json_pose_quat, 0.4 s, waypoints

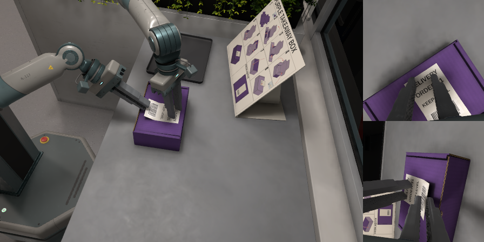R 554 41 901, 79 2 -62, -62 -1 -79, 10. L 655 47 889, 16 -6 -99, -40 -92 -1, 30. Base. Camera 721 -516 1565, -4 61 -79, 99 16 7
{"right": {"position": [0.554, 0.041, 0.901], "rotation": [0.313, -0.643, 0.630, -0.305], "gripper": 0.010}, "left": {"position": [0.655, 0.047, 0.889], "rotation": [0.014, 0.975, -0.206, 0.084], "gripper": 0.030}, "base": [0.000, 0.000, 0.000]}

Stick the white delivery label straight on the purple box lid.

{"right": {"position": [0.522, 0.042, 0.874], "rotation": [0.314, -0.644, 0.627, -0.305]}, "left": {"position": [0.653, 0.048, 0.882], "rotation": [0.018, 0.975, -0.206, 0.084]}}
